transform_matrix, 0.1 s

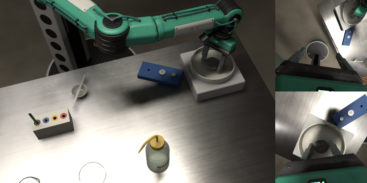R 718 -197 89, -6 -25 -97, -96 27 -1, 56. L 501 -9 317, 0 0 -100, 0 -100 0, 110. Camera 863 -990 1097, -28 48 -83, 91 42 -6
right matrix: -0.262 -0.963 -0.064 0.718 -0.931 0.269 -0.246 -0.197 0.254 -0.005 -0.967 0.089; gripper: 0.056
left matrix: 1.000 -0.001 -0.001 0.501 -0.001 -1.000 0.002 -0.009 -0.001 -0.002 -1.000 0.317; gripper: 0.110

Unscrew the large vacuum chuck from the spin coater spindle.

right matrix: -0.686 -0.706 -0.178 0.717 -0.682 0.709 -0.183 -0.196 0.255 -0.004 -0.967 0.089
left matrix: 1.000 -0.001 -0.001 0.501 -0.001 -1.000 0.001 -0.009 -0.001 -0.001 -1.000 0.317
